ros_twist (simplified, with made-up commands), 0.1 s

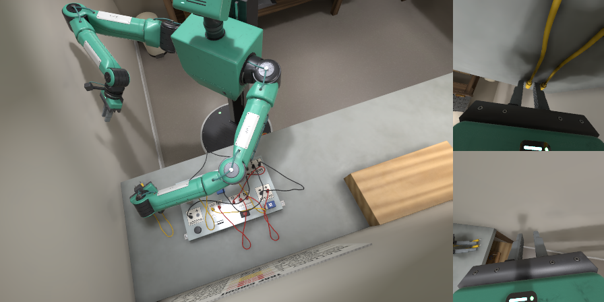R 535 -304 211, 65 -27 -71, -39 -92 0, 22. L 700 -53 16, -22 -67 -71, 95 -31 0, 22. Base. Camera 650 506 1033, -28 -28 -92, -54 84 -10

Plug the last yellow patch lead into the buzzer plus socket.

right_twist: {linear: {x: 0.000, y: 0.000, z: 0.000}, angular: {x: 0.00, y: 0.00, z: 0.00}}
right_gripper: {position: 0.022}
left_twist: {linear: {x: -0.001, y: 0.000, z: 0.000}, angular: {x: -0.01, y: -0.07, z: 0.01}}
left_gripper: {position: 0.000}
cmd_vel: {linear: {x: 0.000, y: 0.000}, angular: {z: 0.00}}
